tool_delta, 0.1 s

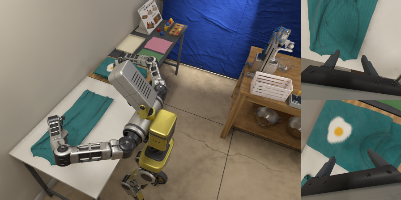R -216 1253 1551, -19 90 40, 95 7 30, 98. L -523 1240 789, -6 100 3, 91 7 -41, 66. Base. Camera 1385, 3 73 68, 100 -4 0

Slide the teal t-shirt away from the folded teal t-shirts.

R512512512499504493500 B500500500
